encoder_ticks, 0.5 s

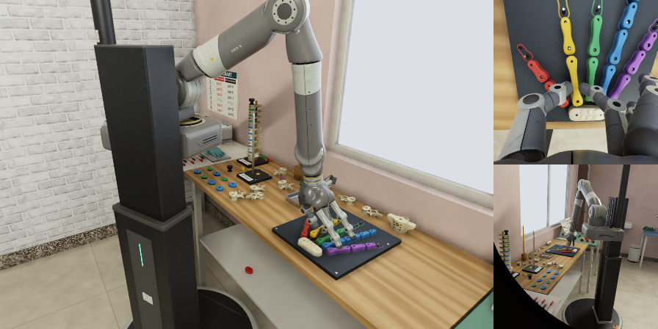R joints 78 52 8 122 2 -4 40, 239 -421 54, 15 -13 -98, -40 -91 6, 9, tips 0 -17 176, 30 113 166, 0 15 178, -30 114 166. Torso joints 876. Base. Camera -665 -705 644, 78 50 -37, 54 -84 0
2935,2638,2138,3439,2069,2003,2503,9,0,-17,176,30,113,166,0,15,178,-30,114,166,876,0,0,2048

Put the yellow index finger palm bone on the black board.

2928,2652,2133,3435,2075,1985,2507,0,0,-14,176,30,113,166,0,12,177,-30,113,166,876,0,0,2048
